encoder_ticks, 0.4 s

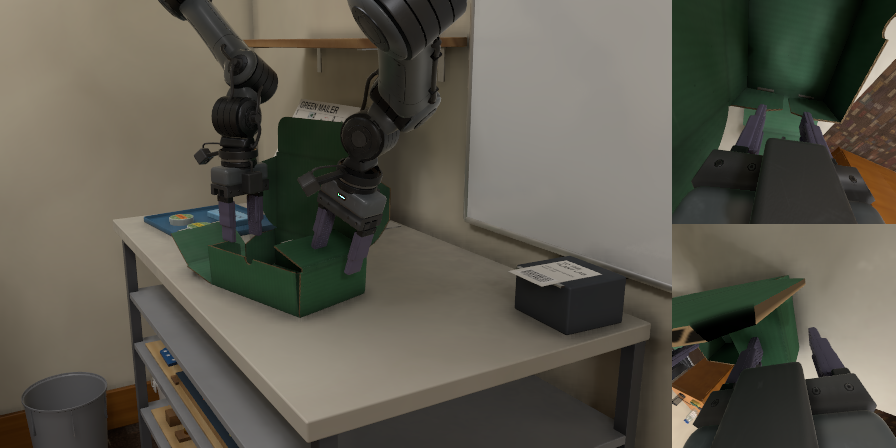R joints 24 43 -66 96 -53 -26 108, 309 -143 92, -5 34 -94, 13 -93 -34, 67. L joints 59 22 -118 97 -52 -33 79, 278 99 82, 0 0 -100, -99 -14 0, 49. Torso joints 706. Base. Camera -342 -995 422, 59 77 -25, 79 -61 -1
2318,2537,1295,3142,1442,1748,3271,67,2716,2297,703,3151,1453,1669,2949,49,706,0,0,2048

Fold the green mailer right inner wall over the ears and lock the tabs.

2326,2503,1268,3126,1459,1729,3282,52,2706,2291,697,3134,1461,1667,2943,51,705,0,0,2048
